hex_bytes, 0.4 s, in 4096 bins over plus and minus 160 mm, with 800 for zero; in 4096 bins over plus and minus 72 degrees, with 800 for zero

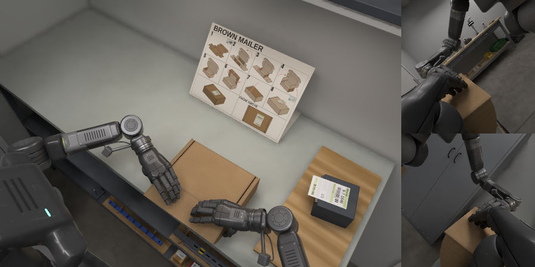R 35 921 368, -46 88 13, -84 -48 25, 96, tips 14 -9 123, 21 106 124, 3 108 125, -12 107 121, -28 104 102. L -115 919 478, 27 88 -39, -50 48 73, 96, tips 14 8 123, 21 -106 124, 3 -107 126, -13 -107 121, -28 -103 103. Base. Camera 1832, 1 79 61, 100 -1 0

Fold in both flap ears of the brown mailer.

80C7E47F183B7FB7FF0008077EC7FC80080080080F7FF8028008008008008008008168227EB7C48037FC0158148307FC80080080080D7FE7F2800800800800800800800800800
